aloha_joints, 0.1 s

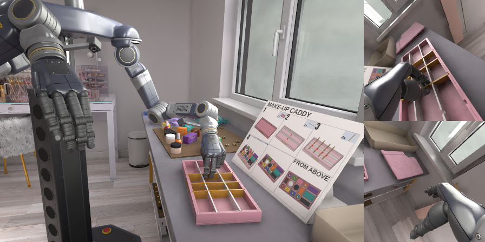R joints 81 69 -65 127 54 -100 48, 401 -331 1013, 0 0 -100, 94 -34 0, 96, tips 15 -12 123, 21 106 124, 4 106 125, -13 107 122, -28 104 102. L joints 40 31 -59 82 52 -66 -40, 513 100 773, 1 -6 -100, -58 81 -6, 1, tips 15 -39 125, 24 -55 126, 6 -55 125, -10 -43 56, -22 -42 51. Torso joints 558. Base. Camera 762 -610 1143, -43 87 -24, 89 45 2
[0.706, 0.533, -1.029, 1.426, 0.909, -1.154, -0.691, 0.01, 0.015, -0.039, 0.125, 0.024, -0.055, 0.126, 0.006, -0.055, 0.125, -0.010, -0.043, 0.056, -0.022, -0.042, 0.051, 1.409, 1.196, -1.140, 2.214, 0.943, -1.741, 0.846, 1.00, 0.015, -0.012, 0.123, 0.021, 0.106, 0.124, 0.004, 0.106, 0.125, -0.013, 0.107, 0.122, -0.028, 0.104, 0.102, 0.558, 0.000, 0.000, 0.000]

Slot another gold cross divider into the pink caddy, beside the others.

[0.706, 0.532, -1.030, 1.425, 0.908, -1.154, -0.692, 0.07, 0.015, -0.036, 0.125, 0.024, -0.058, 0.126, 0.006, -0.059, 0.125, -0.011, -0.042, 0.056, -0.021, -0.041, 0.052, 1.408, 1.196, -1.140, 2.215, 0.943, -1.741, 0.846, 1.00, 0.015, -0.012, 0.123, 0.021, 0.106, 0.124, 0.004, 0.106, 0.125, -0.013, 0.107, 0.122, -0.028, 0.104, 0.102, 0.558, 0.000, 0.000, 0.000]
